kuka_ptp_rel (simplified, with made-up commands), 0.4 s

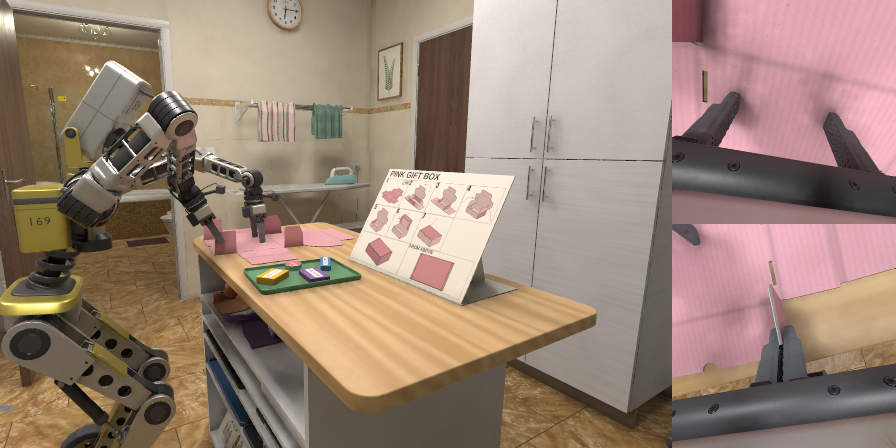R joints 138 20 -126 133 -96 57 109, 375 -77 52, 49 0 -87, 0 -100 0, 2. L joints 111 13 -120 72 -65 71 51, 535 70 15, 7 0 -100, 0 -100 0, 90. Torso joints 284. Base. Camera 167 -1319 319, 43 88 -18, 90 -44 0

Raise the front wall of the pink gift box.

R: PTP_REL {A1 0.74, A2 0.30, A3 -0.14, A4 -3.97, A5 4.30, A6 -0.30, A7 -6.18}
R: GRIP(3.1)
L: PTP_REL {A1 0.02, A2 -0.02, A3 0.02, A4 -0.06, A5 0.03, A6 0.06, A7 -0.04}
